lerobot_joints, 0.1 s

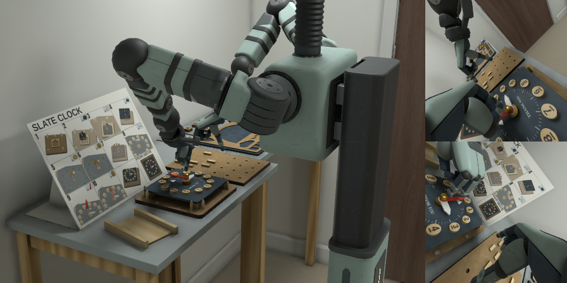R joints 126 39 31 134 30 34 -30, 424 -174 100, -1 -1 -100, 97 26 -1, 59, tips 12 -11 103, 12 85 105, 5 36 62, -8 34 55. L joints 111 18 46 112 12 1 -80, 409 -23 88, 1 0 -100, -18 98 0, 0, tips 18 -37 67, 13 -47 107, 5 -36 62, -8 -34 55. Torso joints 768. Base. Camera -424 1337 741, 45 -83 -34, -88 -48 0
{"right_j1.pos": 125.5, "right_j2.pos": 39.0, "right_j3.pos": 31.1, "right_j4.pos": 134.3, "right_j5.pos": 30.0, "right_j6.pos": 34.5, "right_j7.pos": -30.5, "right_grip.pos": 73, "right_thumb_x.pos": 12.1, "right_thumb_y.pos": -10.8, "right_thumb_z.pos": 103.0, "right_index_x.pos": 12.5, "right_index_y.pos": 85.1, "right_index_z.pos": 105.0, "right_middle_x.pos": 5.1, "right_middle_y.pos": 36.3, "right_middle_z.pos": 62.3, "right_ring_x.pos": -8.2, "right_ring_y.pos": 33.8, "right_ring_z.pos": 55.0, "left_j1.pos": 111.3, "left_j2.pos": 17.8, "left_j3.pos": 45.8, "left_j4.pos": 112.5, "left_j5.pos": 12.0, "left_j6.pos": 1.0, "left_j7.pos": -79.7, "left_grip.pos": 0, "left_thumb_x.pos": 18.0, "left_thumb_y.pos": -37.2, "left_thumb_z.pos": 67.3, "left_index_x.pos": 13.2, "left_index_y.pos": -47.4, "left_index_z.pos": 106.5, "left_middle_x.pos": 4.7, "left_middle_y.pos": -36.2, "left_middle_z.pos": 62.4, "left_ring_x.pos": -8.1, "left_ring_y.pos": -33.9, "left_ring_z.pos": 55.2, "t1.pos": 768.2, "forward.pos": 0.0, "left.pos": 0.0, "turn_left.pos": 0.0}

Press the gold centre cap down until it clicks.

{"right_j1.pos": 125.4, "right_j2.pos": 39.0, "right_j3.pos": 31.1, "right_j4.pos": 134.3, "right_j5.pos": 29.9, "right_j6.pos": 34.6, "right_j7.pos": -30.5, "right_grip.pos": 73, "right_thumb_x.pos": 12.1, "right_thumb_y.pos": -10.9, "right_thumb_z.pos": 103.0, "right_index_x.pos": 12.5, "right_index_y.pos": 88.1, "right_index_z.pos": 103.9, "right_middle_x.pos": 5.1, "right_middle_y.pos": 36.3, "right_middle_z.pos": 62.4, "right_ring_x.pos": -8.2, "right_ring_y.pos": 33.8, "right_ring_z.pos": 55.1, "left_j1.pos": 111.7, "left_j2.pos": 17.8, "left_j3.pos": 45.9, "left_j4.pos": 112.8, "left_j5.pos": 12.1, "left_j6.pos": 1.0, "left_j7.pos": -79.4, "left_grip.pos": 0, "left_thumb_x.pos": 18.0, "left_thumb_y.pos": -37.3, "left_thumb_z.pos": 67.3, "left_index_x.pos": 14.3, "left_index_y.pos": -41.4, "left_index_z.pos": 104.5, "left_middle_x.pos": 4.7, "left_middle_y.pos": -36.2, "left_middle_z.pos": 62.4, "left_ring_x.pos": -8.2, "left_ring_y.pos": -33.5, "left_ring_z.pos": 55.6, "t1.pos": 768.5, "forward.pos": -0.1, "left.pos": 0.0, "turn_left.pos": 0.0}
